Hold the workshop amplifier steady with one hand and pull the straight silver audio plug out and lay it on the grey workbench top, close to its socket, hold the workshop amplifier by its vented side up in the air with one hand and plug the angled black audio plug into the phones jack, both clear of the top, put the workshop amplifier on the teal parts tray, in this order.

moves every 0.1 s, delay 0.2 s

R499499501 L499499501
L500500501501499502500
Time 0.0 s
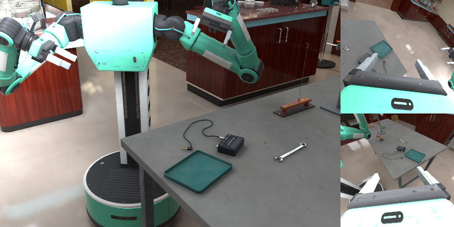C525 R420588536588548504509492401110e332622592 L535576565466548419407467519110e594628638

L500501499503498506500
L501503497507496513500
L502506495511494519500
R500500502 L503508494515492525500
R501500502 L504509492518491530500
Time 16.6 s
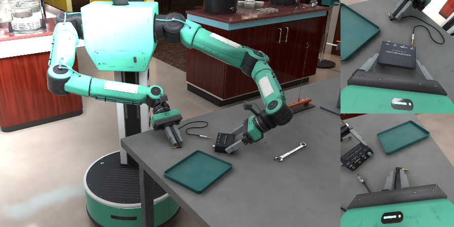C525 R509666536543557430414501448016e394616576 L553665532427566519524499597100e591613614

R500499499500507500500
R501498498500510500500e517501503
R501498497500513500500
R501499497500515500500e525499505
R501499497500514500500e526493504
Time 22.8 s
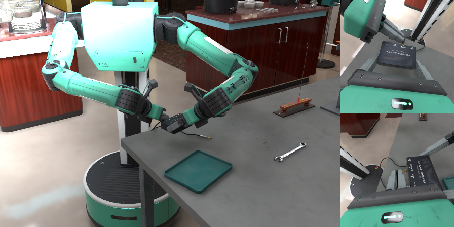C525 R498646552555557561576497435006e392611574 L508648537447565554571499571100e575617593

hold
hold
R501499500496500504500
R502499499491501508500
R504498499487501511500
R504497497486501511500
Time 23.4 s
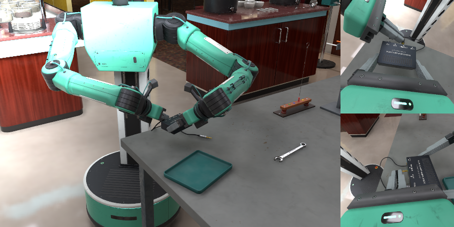C525 R498646551553561559576498435006e393608573 L509648537447565554571499571100e575617593

R505497496489501508500
R506498495492501504500
R507498494
R508498493497501498500
R507498493
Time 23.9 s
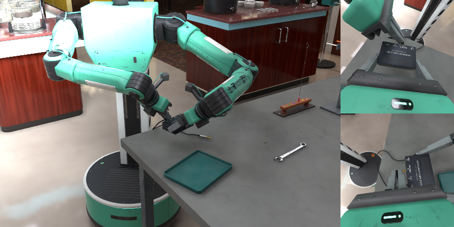C525 R500646550542578546576498435006e397599572 L509647536447566554570499571100e575616593

R507498493
R507497493498501497500
hold
R503496498498502498500
R500496500499502499500
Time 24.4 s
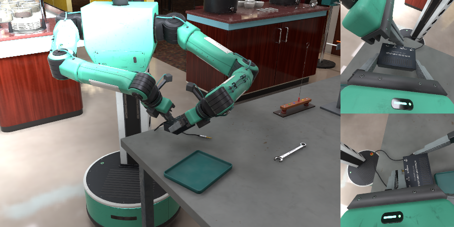C525 R502647548542578546576497435006e400599573 L510647536447566553570499571100e575616593

R498495502500501499500
R496495504501500500500
R496495505501500500500
R495496506501500500500
hold
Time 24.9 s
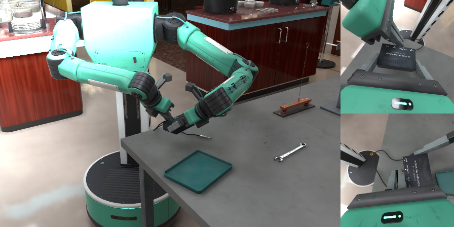C525 R501647549541579546576499435006e398599572 L509647537446564555571499571100e575617593

hold
hold
R499498501498501500500
R500499501495502499500
R501499499494503499500
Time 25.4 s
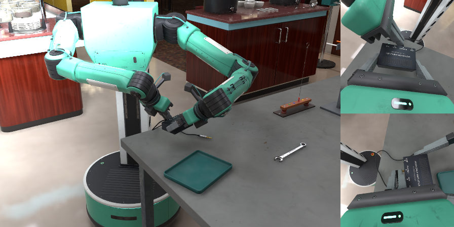C525 R500646550541579546575499434006e396599572 L508647537446564555571499571100e575617593

R502498498495503499500
R504497496496502498500
R504497494497502498500
R505496494
R505496493498503498500
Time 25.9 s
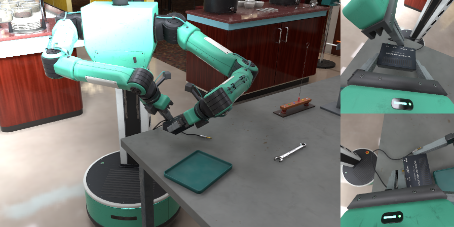C525 R501646549544581538573493432006e394598572 L509647536447565554570499571100e575616593

R505496494498503497500
R505496494498503497500
R505496494498503497500
hold
R501497498498501498500
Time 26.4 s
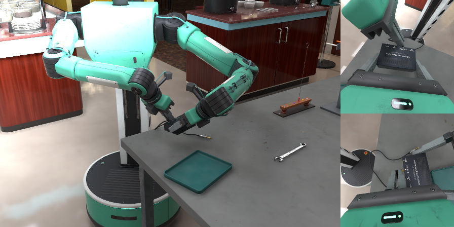C525 R502646547545581537571493430006e395598572 L510647536447566553570499571100e575616593

R499497500499499499500
R497498502500497500500
R496499504501497501500
R496499505501497501500
R496499505501497501500
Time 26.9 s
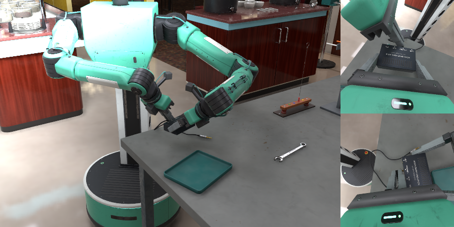C525 R502646548543582539573494432006e396598572 L509647536446565554570499571100e575617593

R496499504
hold
R498499502500499500500
hold
hold
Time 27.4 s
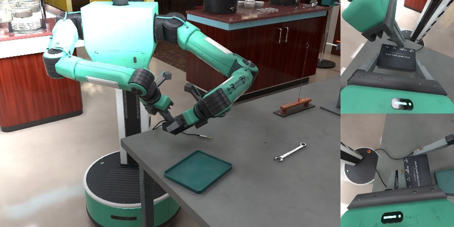C525 R500647549541582541575495434006e395598572 L508648537446564554570499571100e575617593

R501499501500501500500
R503499500499502499500
R504498499499504498500
R505498498499504498500
R506499497499504498500
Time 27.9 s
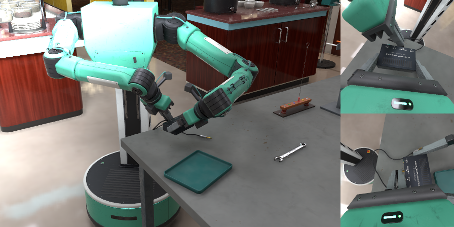C525 R501647549542582539574494433006e395598572 L509648537447565554571499571100e575617593

R507499497498504498500
R506498498498504498500
R506498499498503497500
R506497498498502496500
R505497498498502497500
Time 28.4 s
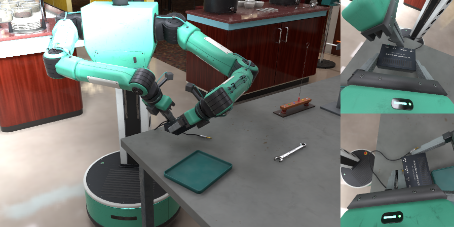C525 R503647548545582536570493429006e395598572 L510647536448566554571498570100e575616592

R504498499
hold
R504498500
hold
hold
